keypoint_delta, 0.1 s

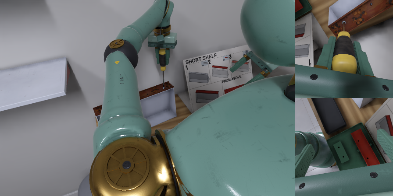R 348 423 584, -66 75 -4, -5 0 100, 110. L 43 382 678, 1 100 -1, -94 2 35, 29. Base. Camera 1568, -5 66 75, 100 7 0

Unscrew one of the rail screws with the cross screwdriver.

R500500500 L499492500528500490474500509
